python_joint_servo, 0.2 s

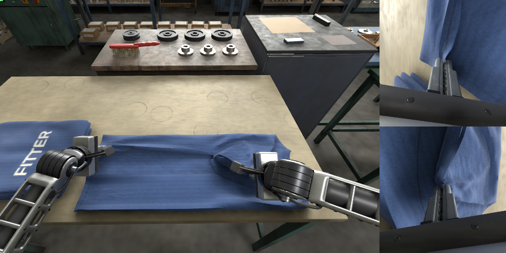R joints 24 52 -63 127 -164 76 -20, 370 -192 845, 49 -1 -87, 87 -1 49, 3. L joints -6 28 -6 107 -164 54 -74, 467 302 829, 70 0 -72, -72 1 -70, 3. Torso joints 476. Base. Head 0 49. Camera 118 0 1347, 66 0 -75, 0 -100 0
right.servo_j([0.415, 0.915, -1.107, 2.208, -2.865, 1.333, -0.349])
right.gripper.move(0.003)
left.servo_j([-0.113, 0.482, -0.100, 1.874, -2.866, 0.934, -1.298])
left.gripper.move(0.003)
torso.move(0.476)
base.move(0.000, 0.000, 0.000)
head.move(0.000, 0.850)

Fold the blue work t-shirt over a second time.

right.servo_j([0.547, 0.955, -1.281, 2.215, -2.860, 1.301, -0.244])
right.gripper.move(0.000)
left.servo_j([-0.122, 0.452, -0.075, 1.879, -2.868, 0.942, -1.333])
left.gripper.move(0.000)
